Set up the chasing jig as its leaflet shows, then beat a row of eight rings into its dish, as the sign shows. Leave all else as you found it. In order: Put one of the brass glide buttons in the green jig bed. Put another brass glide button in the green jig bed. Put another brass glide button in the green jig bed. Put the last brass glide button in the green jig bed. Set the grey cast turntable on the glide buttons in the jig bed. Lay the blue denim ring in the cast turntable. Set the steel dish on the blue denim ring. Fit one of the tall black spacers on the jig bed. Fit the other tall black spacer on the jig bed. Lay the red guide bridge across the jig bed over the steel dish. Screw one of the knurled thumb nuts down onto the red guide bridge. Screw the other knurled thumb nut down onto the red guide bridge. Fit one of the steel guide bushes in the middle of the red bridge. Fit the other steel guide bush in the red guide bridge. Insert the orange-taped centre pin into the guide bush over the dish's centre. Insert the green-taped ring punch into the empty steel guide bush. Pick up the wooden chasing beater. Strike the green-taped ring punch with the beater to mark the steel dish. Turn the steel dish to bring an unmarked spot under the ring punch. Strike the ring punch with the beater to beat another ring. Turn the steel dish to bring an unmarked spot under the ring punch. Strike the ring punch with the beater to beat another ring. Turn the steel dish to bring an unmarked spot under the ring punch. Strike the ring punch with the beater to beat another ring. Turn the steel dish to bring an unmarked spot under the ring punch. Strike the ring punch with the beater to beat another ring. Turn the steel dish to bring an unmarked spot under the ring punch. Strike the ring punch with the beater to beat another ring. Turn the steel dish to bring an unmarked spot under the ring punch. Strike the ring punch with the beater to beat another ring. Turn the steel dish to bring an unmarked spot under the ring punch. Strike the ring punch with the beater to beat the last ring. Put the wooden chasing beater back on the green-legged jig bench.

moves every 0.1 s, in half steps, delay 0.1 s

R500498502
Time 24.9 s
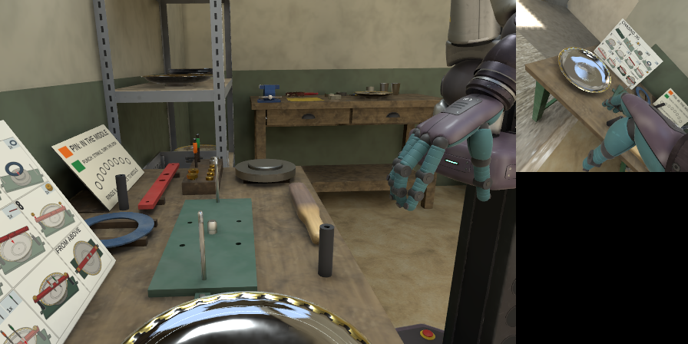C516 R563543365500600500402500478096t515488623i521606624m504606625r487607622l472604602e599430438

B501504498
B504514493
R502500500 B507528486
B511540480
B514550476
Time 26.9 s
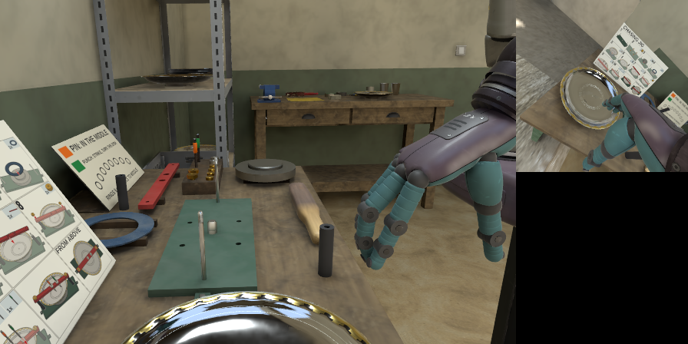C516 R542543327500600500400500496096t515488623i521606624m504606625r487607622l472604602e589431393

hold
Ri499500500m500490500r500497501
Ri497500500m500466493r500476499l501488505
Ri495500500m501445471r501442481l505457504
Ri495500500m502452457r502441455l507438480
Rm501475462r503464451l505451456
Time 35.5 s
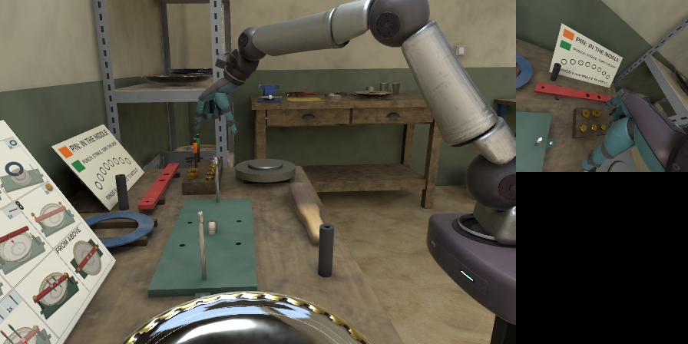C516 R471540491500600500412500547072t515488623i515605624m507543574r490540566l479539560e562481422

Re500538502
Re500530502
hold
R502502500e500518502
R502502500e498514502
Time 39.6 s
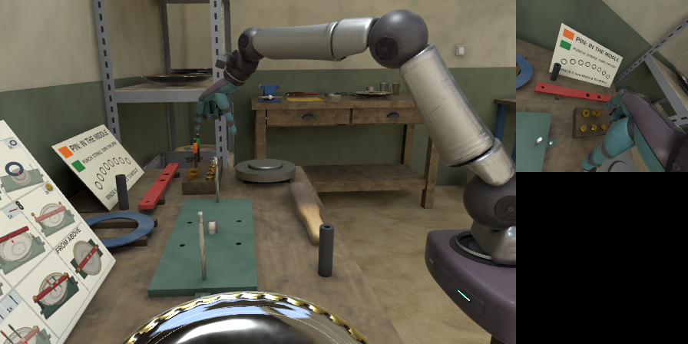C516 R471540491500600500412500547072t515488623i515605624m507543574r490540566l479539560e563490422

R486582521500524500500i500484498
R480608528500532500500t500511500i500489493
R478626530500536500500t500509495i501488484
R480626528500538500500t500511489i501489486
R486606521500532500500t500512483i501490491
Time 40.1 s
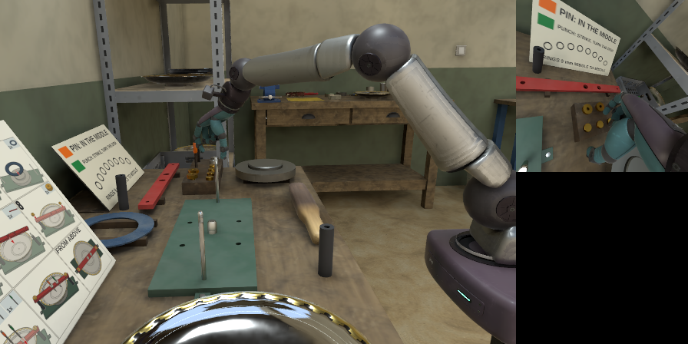C516 R467560496500600500423501564041t515506622i516579613m507543574r490540566l479539560e555496421

R491580513500526500500t501510487i501497498
R499546506t500505496i500498499
Rt500503501i501494498m500500499r500500499l500500499
Rt500501499i500499500m499500500r499500500
Rt500501497i500500501r500500501
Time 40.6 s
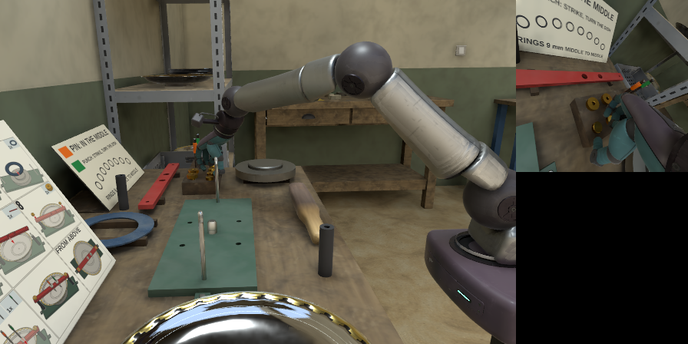C516 R465574499500600499433501574025t516518609i517571607m507543574r490540566l479539559e548503420

Rr500500501
Rt500502499i500499500
R502508502t501505499i501495498m501500498r500500498l501500499
R504524502t501504500i501495500m501500500r500500499l501500500
R504534502t500503500i500496501l500500501
R502532500t500504500i500496501r500500501
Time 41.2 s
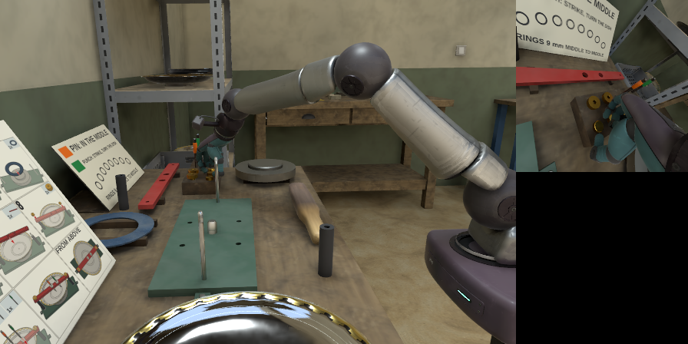C516 R466576499500600499433501574018t517522606i517568607m506543573r490540565l479539559e547503420

R502520500i500495500
R502510500t501503500i501495500
R502508498500500500500t501503500i501496500
Rt501504500i501496501
Rt500504500i500496501
Rt500501500i500499500
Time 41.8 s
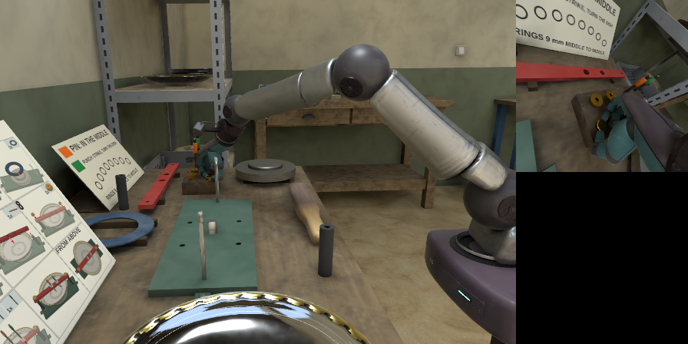C516 R466579499500600500433500574009t517528606i518562607m507543574r490540566l478539560e547504420

Rt500504498i500496498m500500498r500501498l501500498
R504508498t501507497i501493497m500500497r500500497
Rt501507497i502492496m500500497r500500497l501500497
Rt501508497i502490497m500500497r500500497
R502502498m500500497r500500497l501500497
R502496498m500500497r500500497
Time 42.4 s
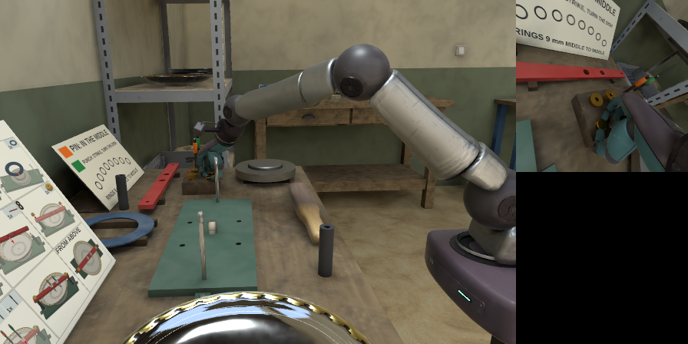C516 R466579499499600500433500574007t518530606i519562607m507543570r490540562l479539557e547504420

R502484498i501490496m500500497r500500497l500500498
R502468498m500500497r500500497l500500498
R493456487500498500500
R475452464500494500500i502490495m500500497r500501498l500501498
R458460429500486500500e499498466
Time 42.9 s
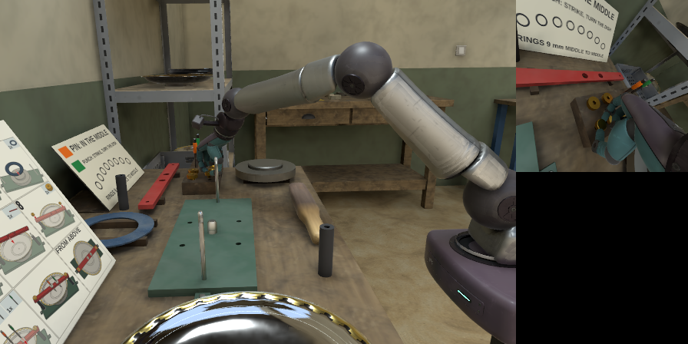C516 R465574498500600500433500574007t518530607i518562608m507543566r491540558l479539553e548503420

R449470392500476500500
R452482364500468500500m500501499r499501499l500501499
R461492349500460500500
R471500344500456500500
R481506341500454500500t500507496m500501499r500502499l500501499
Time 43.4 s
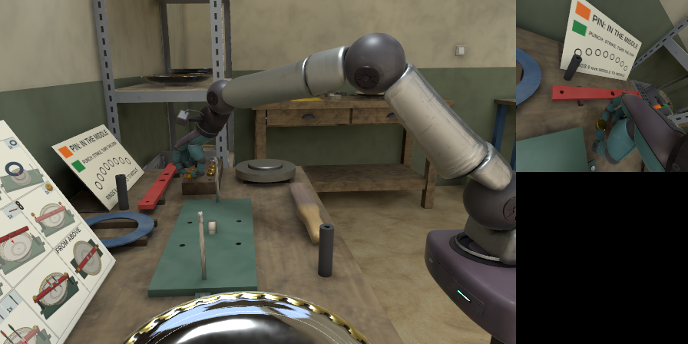C516 R455569473500600500419500558008t518530607i518562608m507544563r490541557l478541551e550500411

R489510340500454500500
R499512340500454500500
R509516341498454500500
R517518342498454500500e540474475
R527524347498454500500e538474477
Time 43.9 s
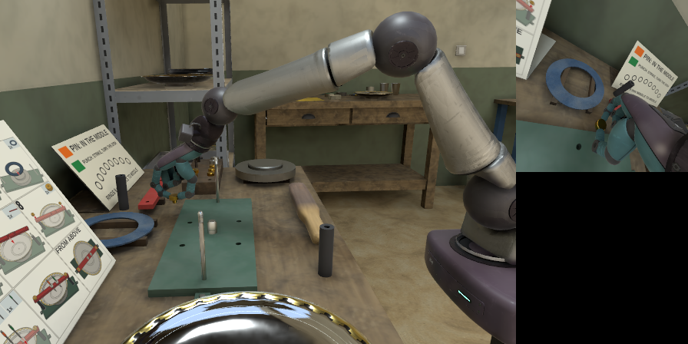C516 R454572438500600500404500527008t518530607i518562608m507545562r490543556l478542551e558493403

R538528354500458500500e538476479
R544530380500466500500
R543530414500476500500
R532524451498484500500
R518514478
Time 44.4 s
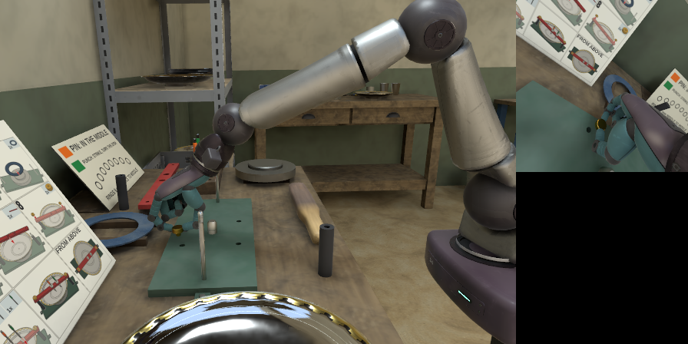C516 R461578412500600501400500501008t518530607i518562608m507545562r490543556l478542551e566488399

R507504493
hold
hold
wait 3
R500498504
R501500506
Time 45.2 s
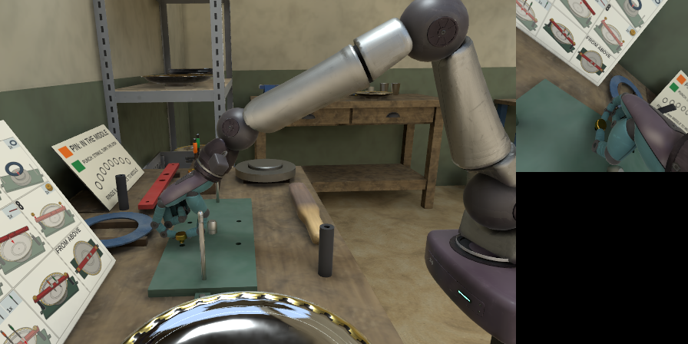C516 R463579410500600500400500499008t518530607i518562608m507545562r490543556l478542551e567487400

hold
hold
Rt499507497i502489494
hold
hold
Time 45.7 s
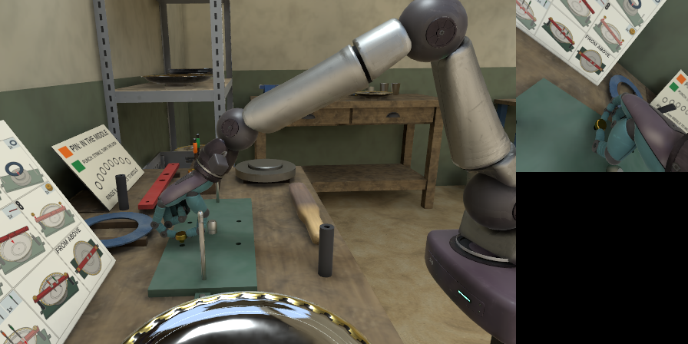C516 R462580410500600500400500499008t517530607i519562608m507545562r490543556l478542551e567487400

R502502502
R502508504
R502514504
R500518504
R500516502
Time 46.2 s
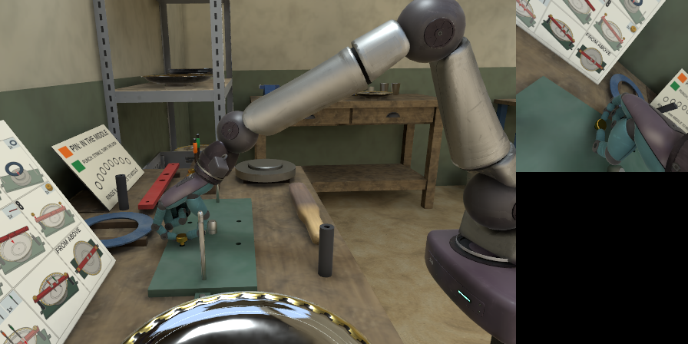C516 R462581411500600500400500499008t517530607i519562608m507545562r490543556l478542551e567487400

R502514502
R502508502
hold
hold
hold
Rt500504498i500494497
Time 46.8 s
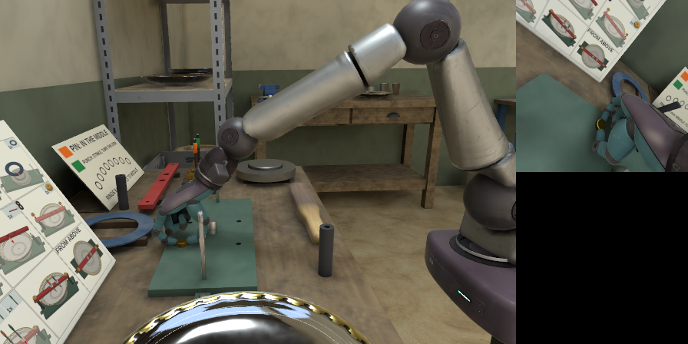C516 R462584411500600500400500499008t517530607i519562608m507545562r490543556l478542551e565488401

R502498500t501500500i500499500
Rt500498500i500502500
R502494500t499495501i500504500
R502484502t499491500i499511499m500499503r500499502l500499501
R499470506t499491500m500499506r500497503l501497503
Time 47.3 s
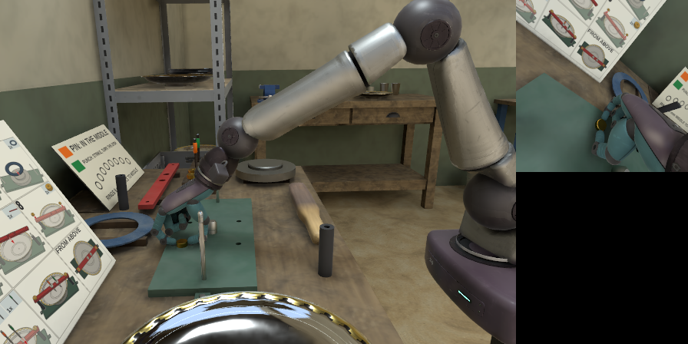C516 R462583411500600500400500499013t516527607i518565608m507545562r490543556l478542551e565488401

R484458527500504500500t500496499i499506499m500500507r500498506l500499504
R469454557500510500500i499501500m500500506r500499504l500499503
R460456602500520500500m500500505l501499505
R459460638500530500500m500499504r500500502
R467468661500540500500r500500502l501500504
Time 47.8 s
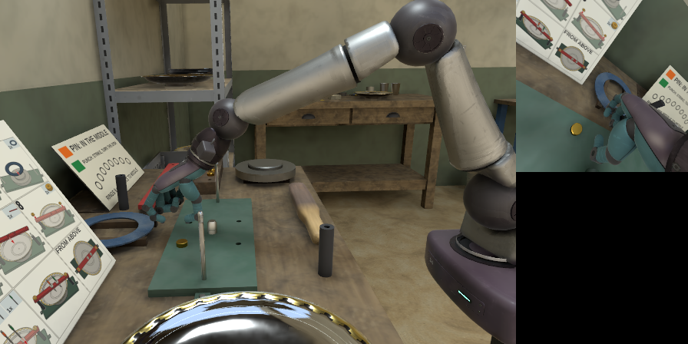C516 R457575422501600500400501506023t516521607i517573608m507544572r490540562l479539557e564489402

R476472671500546500500r500500502l500500502e454534522
R487480674500548500500r500500502
R495482675500548502500m500500501r500500502
R505486676502548502500r500500502
R513490676502548502500
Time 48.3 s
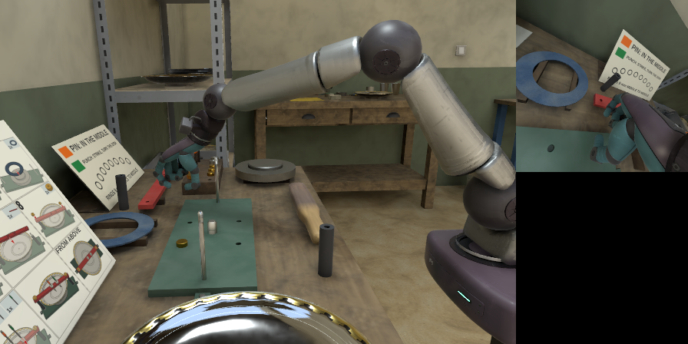C516 R453570459500600499408501539022t516521607i517573608m507543574r490540565l479539559e555495408

R523494673502550500500
R531498672500550500500
R542504667500546500500
R551510654500540500500
R552516620502530500500e484530544
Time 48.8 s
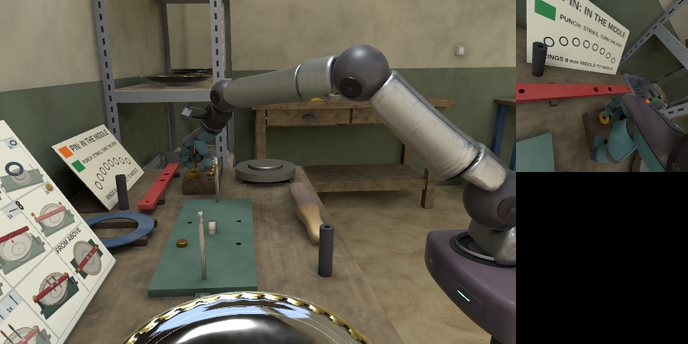C516 R458570496500600499428501569022t516521607i517573608m507543574r490540566l479539559e547504420

R545518581502522502500e490518525
R530514542e493510511
Re496504504
hold
hold
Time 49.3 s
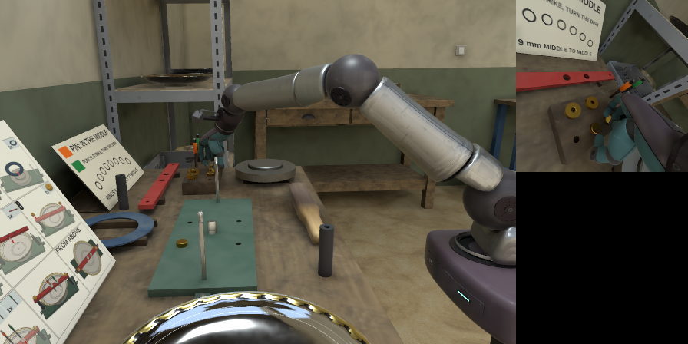C516 R465573510500600500437500577022t516521607i517573608m507543574r490540566l479539559e545508426

hold
hold
hold
R502498496
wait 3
R502516498t501505500i501495500
R502530498
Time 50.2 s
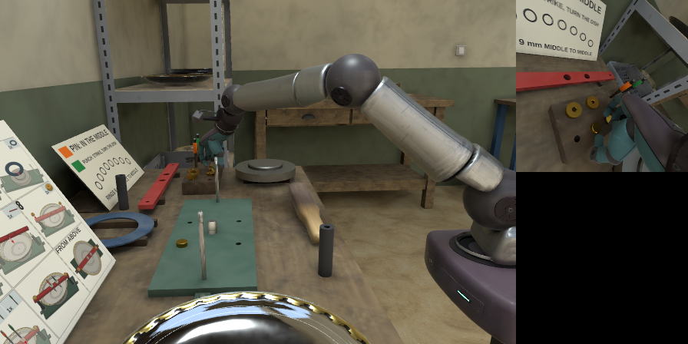C516 R465573509500600500437500577022t516521607i517573608m507543574r490540566l479539559e545508426

R502536498i501495500
R502528498t500502500i500495500
Ri500495500
Rt500502500i500495500
Rt500503500i500495500
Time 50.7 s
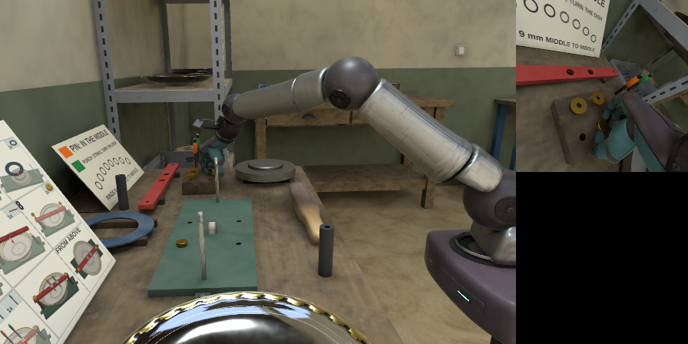C516 R465578509500600500437500577013t517527607i518565608m507543574r490540566l479539559e544509426

R504502500t500504500i500495500
Ri500501500
Rt501502499i501497499m500500499r500500499
Rt501505497i501494497m500500497r500500497l501500498
Rt501508496i502490495
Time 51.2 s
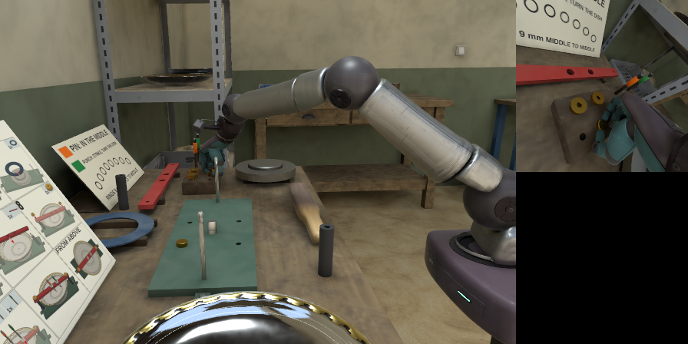C516 R465578509500600500437500577009t517529606i518563608m507543574r490540566l479539559e544509426

R502494500i501491496m500500497r500500497l501500497
R502484500t500508497i501490496m500500497r500500497
R502470500i502489496m500500497r500500497l501500497
R500456496i502489495m500500497r500500497
R482452479500496500500m500500497r500500497l500500498
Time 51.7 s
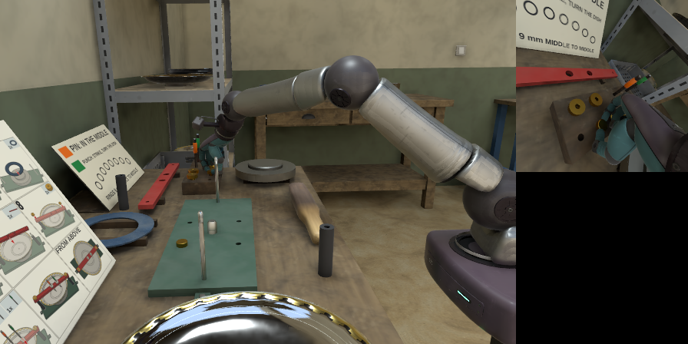C516 R465576509500600500437500577007t518530607i518562608m507543569r490540561l480539555e544509426

R464456455500490500500m500500497l500500498
R449466416500478500500m500500497r500501498l500501498
R444478384500470500500
R452488360500460500500m500501498r499501498l500501499
R463498351500456500500
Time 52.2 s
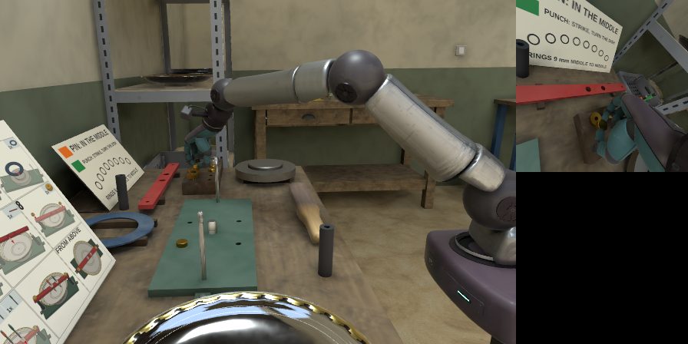C516 R456569494500600500427500568008t518530607i518562608m507544564r491541558l479540552e545506422

R479506345500454500500
R491512344500456500500m500501499r500502499l500501499
R505518343498456500500e540458452
R517522346498454500500
R532528355498456500500
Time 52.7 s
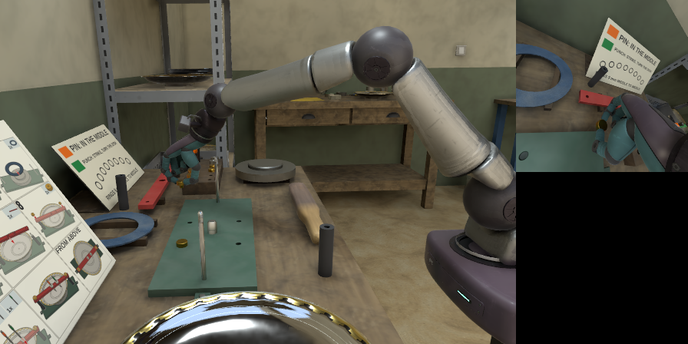C516 R453571461500600500409500541008t518530607i518562608m507545563r490543556l478541551e553498411

R543534368500458500500
R546534400500468500500
R541530434500478500500
R525520468500488500500
hold
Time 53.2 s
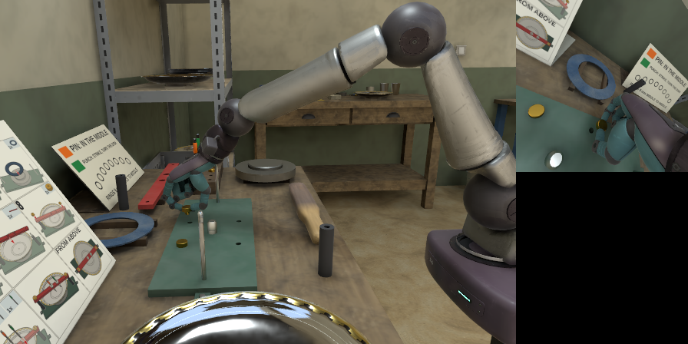C516 R461578438500600500401500516008t518530607i518562608m507545563r490543556l478541551e563489407

hold
hold
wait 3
R502500504
hold
hold
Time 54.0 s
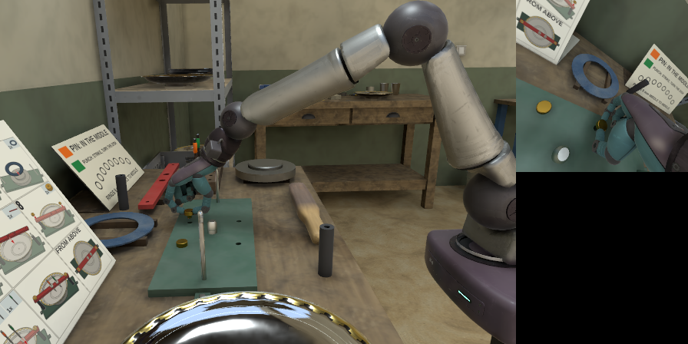C516 R462579437500600500401500515008t518530607i518562608m507545563r490543556l478541551e564489407

hold
R502504500
R502510500
R502518502
R500520502
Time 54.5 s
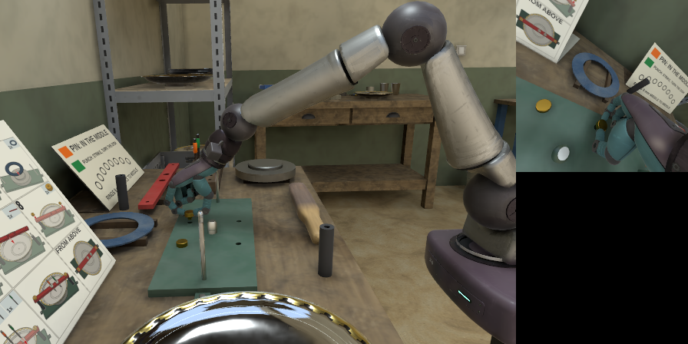C516 R462580437500600500401500515008t518530607i518562608m507545563r490543556l478541551e563489407

R500518502
R500516500
hold
hold
R502500502
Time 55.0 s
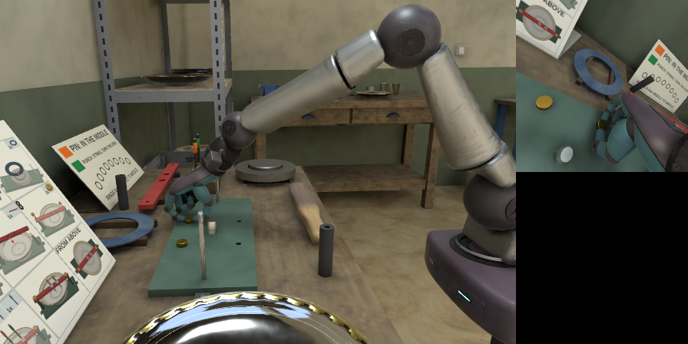C516 R461584437500600500401500515008t518530607i518562608m507545563r490543556l478541551e562490408

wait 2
Rt499504498i501494497
R502496500t500501500i500499500
Rt500498500i500502500
R502496500t500495501i499504500
R502484502t499491500i499510499m500499503r500499502l500499501
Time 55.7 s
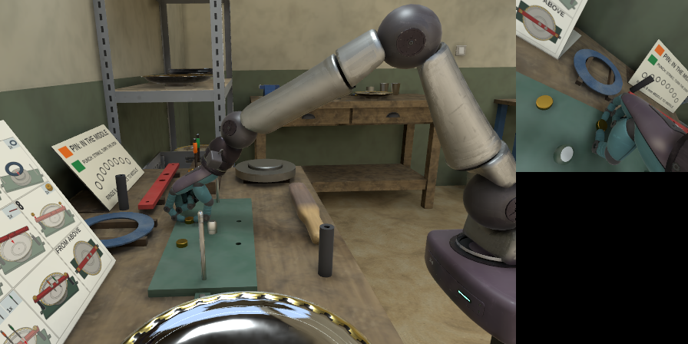C516 R462584437500600500401500515011t518529607i518564609m507545563r490543556l478541551e562490408

R499470506t499491501m500499506r500497503l501497503
R484458525500502500500t499496499r500498506l500499505
R468452553500504500500i500501500m500500506l500499504
R458454596500508500500m500500505r500500503
R457458634498510500500m499499505r500500502l501500502
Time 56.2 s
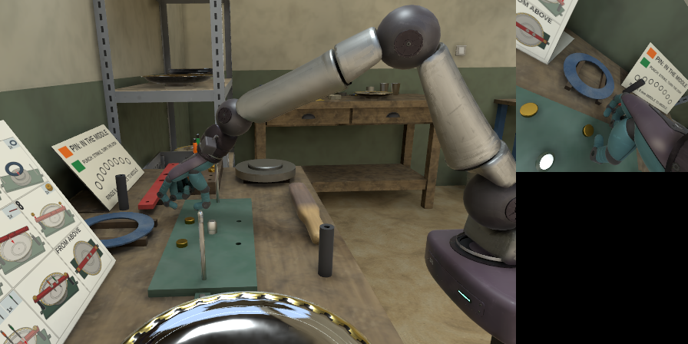C516 R458577443500600500401500516023t516521607i517573608m507544570r490540562l478539556e562490409

R465466659498514500500r500500502e449546566
R476472671500516500500r500500502l501500502
R491478673500516500500r500500502l500500502
R505484674500516500500r500500502
R519490675500516502500l500500501
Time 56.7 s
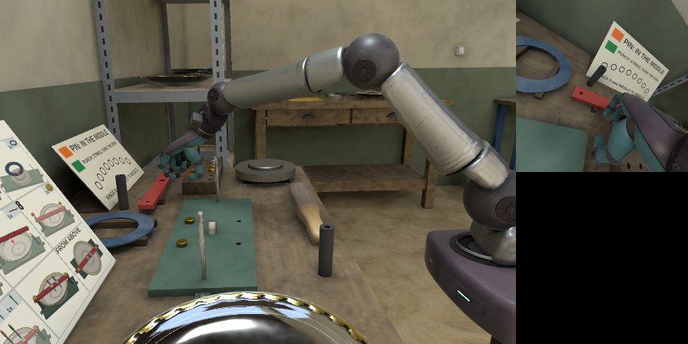C516 R452570477501600500404501527022t516521606i517572608m506543574r490540565l479539559e552499423

R529496672500516502500
R542502665500516502500
R555508652500514500500
R558516618502510500500
R551520580502508500500
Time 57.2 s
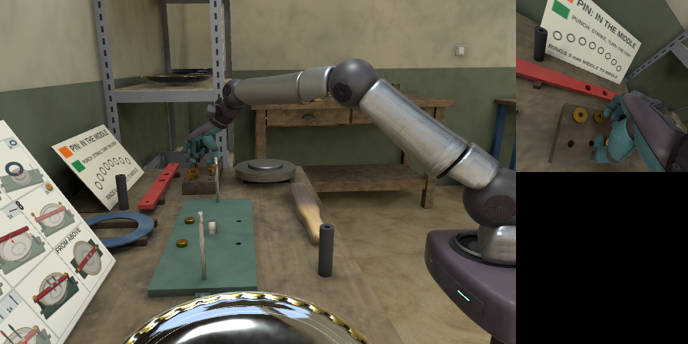C516 R459570513501600499407501537022t516521606i517572608m506543574r490540566l479539559e549510443

R531514540
R515508515
hold
hold
hold
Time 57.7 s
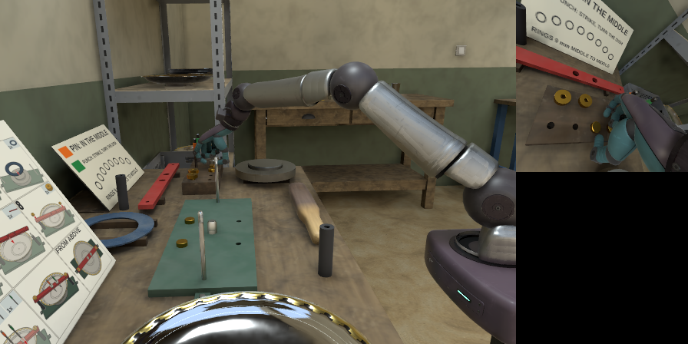C516 R464573520501600500408501540022t516521606i517572608m506543574r490540566l479539559e551511449

hold
hold
R502496498
R502496496
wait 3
R502514498t501505500i501495500
R502530498e492508497
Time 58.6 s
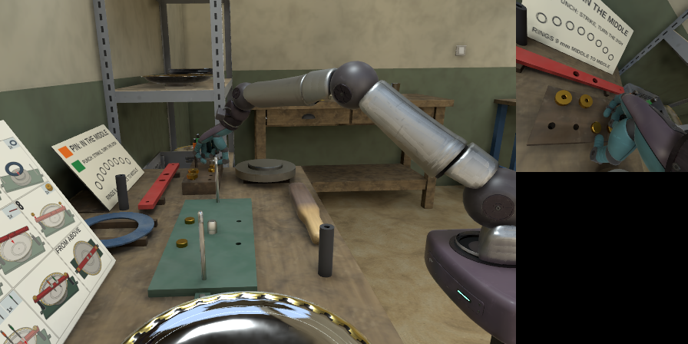C516 R464573520501600500408501540022t516521606i517572608m506543574r490540566l479539559e551511448

R502536498i501495500e492510497
R502528500t500502500i500495500e494508499
R504514500i500495500e498504500
Rt500502500i500495500e498502500
Rt500503500i500495500
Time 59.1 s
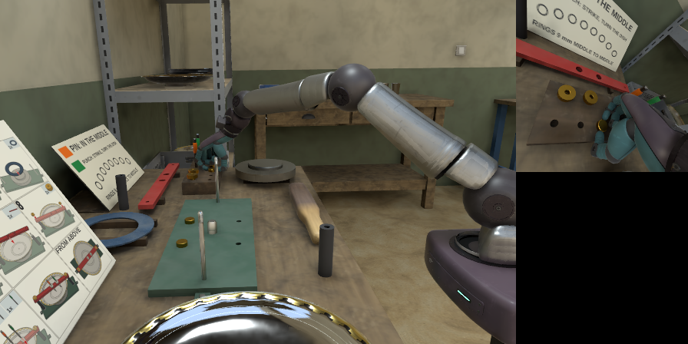C516 R464578520500600500408500540012t517526606i518565608m506543574r490540566l479539559e550512448

Rt500504500i500495500
Rt500501500i500499500
Rt501503498i501497498m500501499r500500499l500500499
Rt501506497i501494497m501500497r500500497l501500497
R502500498t501508496i502491496
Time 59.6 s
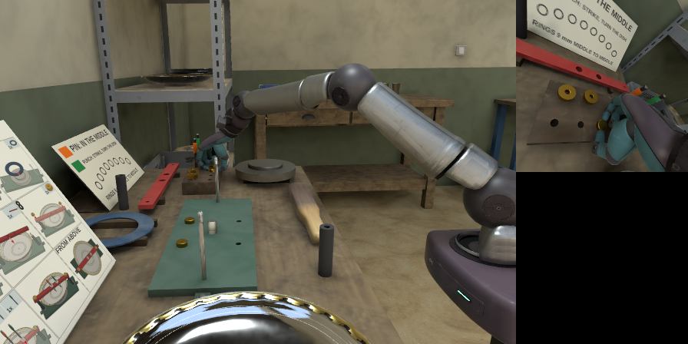C516 R464578520500600500408500540009t517529606i518562607m506543574r490540566l479539559e550512448

R502494498t500507497m500500497r500500497l501501497
R502484498t500508497i501490496m500500497r500500497l501501497
R502470498i501490496m500500497
R508456497m500500497r500500497l500500498
R533454487500498500500
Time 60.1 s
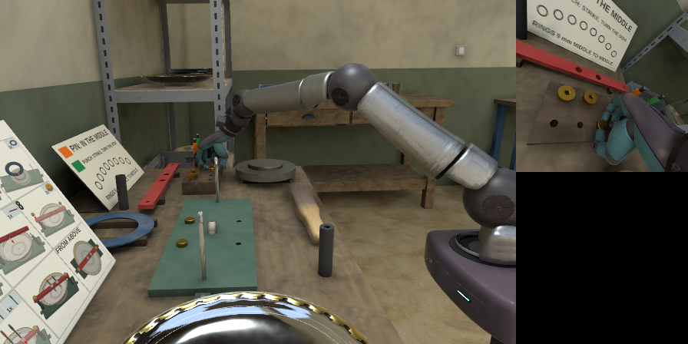C516 R464577520501600500408501540007t518530606i518562608m506543569r490540561l479540554e550512448

R562458471i502490495m500500497r500501497l500500498
R591466438500494500500
R605474407500490502500
R606486381500486500500m500501498r499501499l500501499
R599492367500484500500
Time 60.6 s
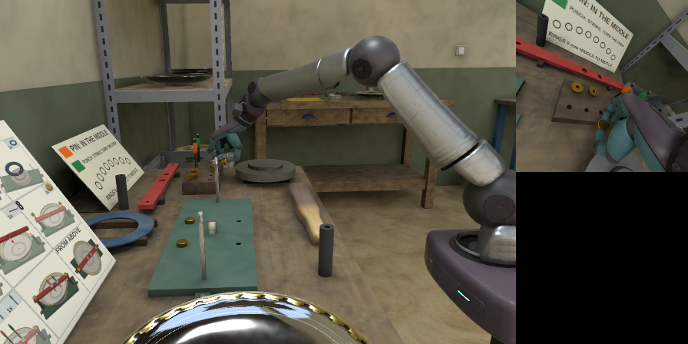C516 R477569511500600500407500537007t518530606i518562608m506543565r490541557l479540552e561497439

R586498356500482498500
R576502351498482498500m500501499r500501499l500501499
R563506346498482498500
R553508343498482498500
R541510340500482498500
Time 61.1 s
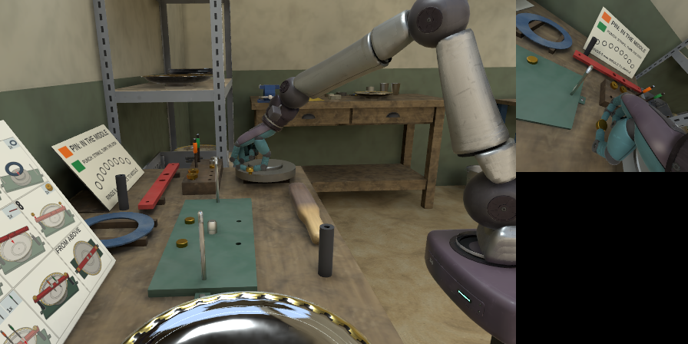C516 R495568481500600500403500525008t518530606i518562608m506545563r490542556l478541551e583480423

R531512339500482500500
R516514338500482500500
R506516339498482500500
R492518338498480500500
R479520341498482500500
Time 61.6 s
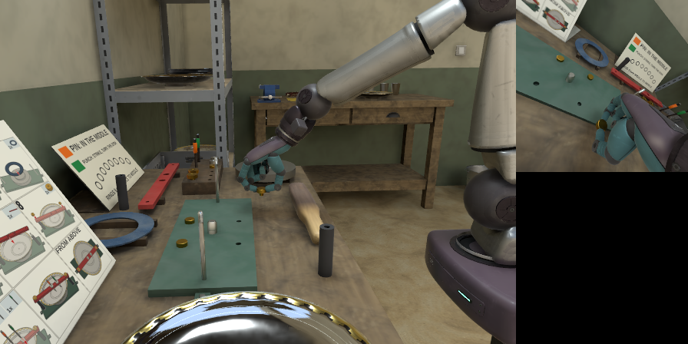C516 R501571446500600500401500512008t518530606i518562608m506545563r490542556l478542551e598475414

R461524349500484500500
R450526364500486500500
R449526396500490500500
R458522431
R473514466
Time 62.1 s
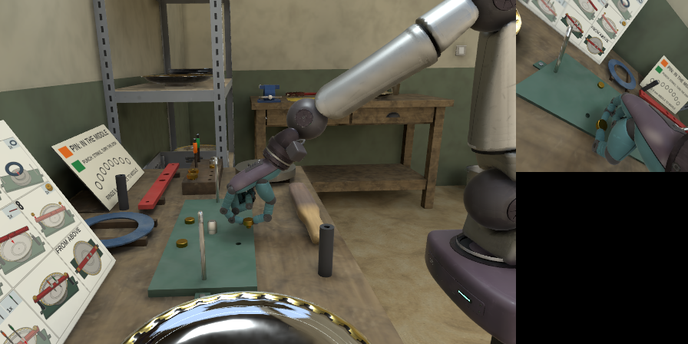C516 R493577415500600500400500501008t518530606i518562608m506545563r490542556l478542551e594476409

R489506487498498500500
hold
hold
hold
hold
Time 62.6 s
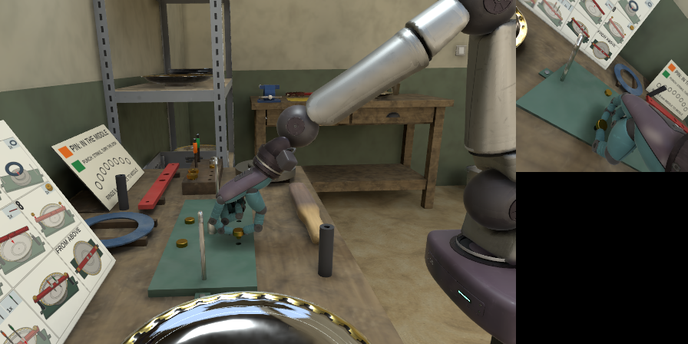C516 R490579411500600500400500499008t518530606i518562608m506545563r490542556l478542551e590477408

hold
R502500504
hold
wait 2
R500504504
R500510504
